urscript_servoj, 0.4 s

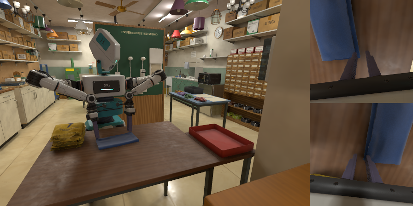R joints 113 36 -126 136 -104 59 12, 332 -128 834, 16 7 -98, 99 -2 16, 26. L joints 111 32 -122 133 78 -61 10, 338 105 834, 16 -7 -99, -99 2 -16, 26. Torso joints 315. Base. Camera 1370 -261 1306, -85 48 -24, 49 87 0
servoj([1.9733, 0.6300, -2.1940, 2.3820, -1.8075, 1.0373, 0.2021]) # right
rq_move(203) # right
servoj([1.9327, 0.5538, -2.1337, 2.3224, 1.3679, -1.0563, 0.1766]) # left
rq_move(203) # left
set_torso([0.315])
set_base([0.000, 0.000, 0.0000])

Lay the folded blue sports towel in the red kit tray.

servoj([1.9804, 0.6258, -2.1785, 2.3660, -1.7637, 1.0398, 0.1754]) # right
rq_move(193) # right
servoj([1.9396, 0.5565, -2.1184, 2.3153, 1.3997, -1.0564, 0.1572]) # left
rq_move(197) # left
set_base([0.000, 0.000, -0.0003])
